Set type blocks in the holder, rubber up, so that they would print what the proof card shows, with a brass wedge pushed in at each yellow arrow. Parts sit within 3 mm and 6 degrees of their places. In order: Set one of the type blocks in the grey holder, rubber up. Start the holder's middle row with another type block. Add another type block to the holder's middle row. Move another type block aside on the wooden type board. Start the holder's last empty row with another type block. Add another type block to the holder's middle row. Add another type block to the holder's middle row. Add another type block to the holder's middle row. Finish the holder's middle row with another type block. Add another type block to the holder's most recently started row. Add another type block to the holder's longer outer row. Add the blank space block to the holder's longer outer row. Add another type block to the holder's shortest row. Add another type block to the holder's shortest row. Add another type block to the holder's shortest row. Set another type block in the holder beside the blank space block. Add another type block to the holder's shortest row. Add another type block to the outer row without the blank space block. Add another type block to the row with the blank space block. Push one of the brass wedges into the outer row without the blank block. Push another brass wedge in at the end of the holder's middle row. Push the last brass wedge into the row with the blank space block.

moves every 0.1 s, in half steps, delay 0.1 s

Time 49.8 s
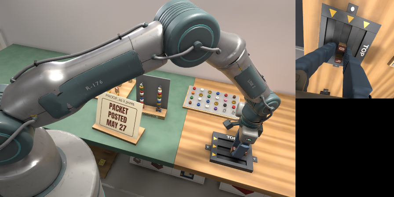C541 R591666372500600502531498595026e520541349

R498478501
R497458503
R491438518500494500500
R482432535500488500500
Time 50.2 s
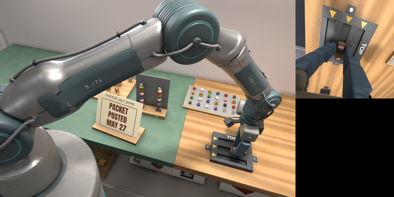C541 R591663372500600502531498595026e518539349

R470428564500478500500
R456428587500470500500
R444434603500464500500
R435442607500458500500
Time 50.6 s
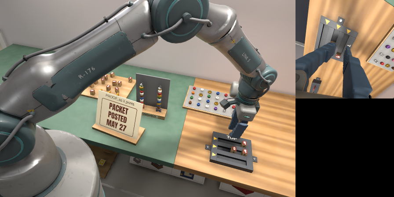C541 R585649385500600502517498598026e512530355

R428452606500452500500
R424458606500448500500
R420466605500446502500
R416474603500444502500
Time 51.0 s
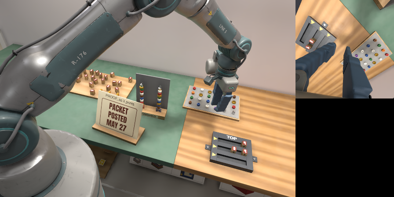C541 R573639405500600502489499599026e502522365

R410478602500442500500
R404484598500442500500
R401488595502442501500
R400494592502442501500
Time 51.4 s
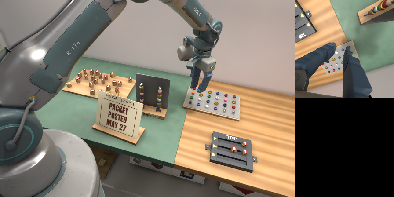C541 R555635427500600500449500586026e491519376

R396498588502442501500
R393502585500444500500
R390504581500448500500
R388508578500450500500
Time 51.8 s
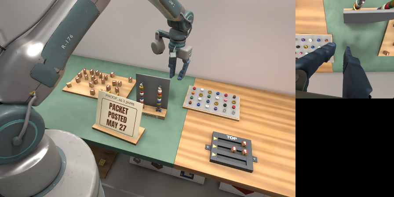C541 R532634449500600500416500554026e481519386

R385510574503456501500
R384514570503460501500
R380516564501466502500
R379520561500472500500
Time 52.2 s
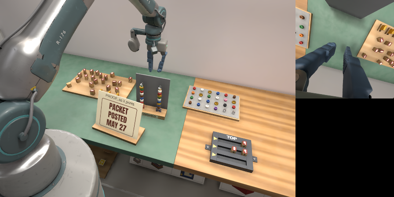C541 R508637465500600500403500523026e469520395

R375522555502484500500
R375524551502494500500
R374526544500498502500
R373530542
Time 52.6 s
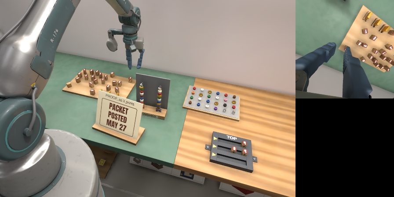C541 R482642477501600500400501510026e456523403

R375532537
R380536529
R399540519
R425542511
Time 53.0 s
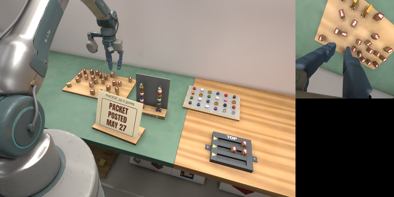C541 R457649486500600499400500509026e443529410

R458536506
R484526499
R500512498
hold
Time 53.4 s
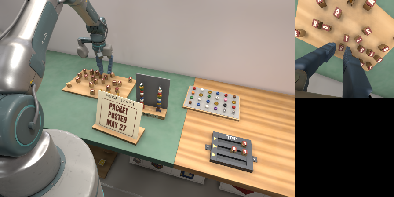C541 R446657488500600500400500509026e438534413

R500498498
hold
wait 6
R502498498
hold
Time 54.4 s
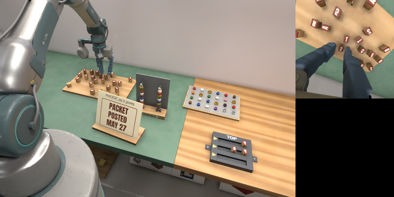C541 R446658488500600500400500509026e438534413

hold
hold
R500506496502500500493
R499514494
R501522494500502500500
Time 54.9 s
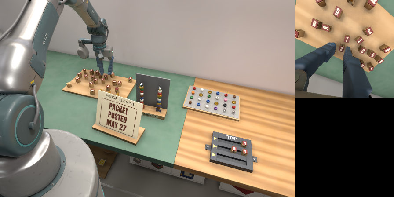C541 R446659488500600500400500509025e438534413

R502522498
R502522498
R502520498
R502516496
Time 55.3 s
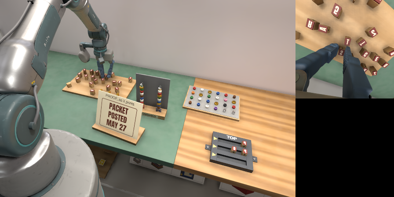C541 R447664487500600500401500510019e439537415

R500510498
hold
hold
hold
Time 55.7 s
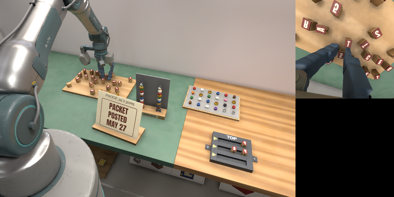C541 R447667487500600500401500510019e439539415

R500498498500500500492
hold
hold
hold
hold
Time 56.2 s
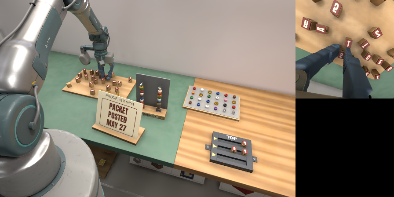C541 R447667487500600500401500510015e439539415

hold
R500480498
R500462498
R500452498
R504456496
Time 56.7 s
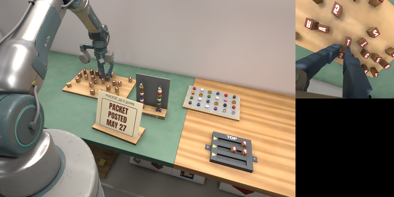C541 R447663487500600500401500510015e439537414

R522466498
R542480498
R566492500
R578500498
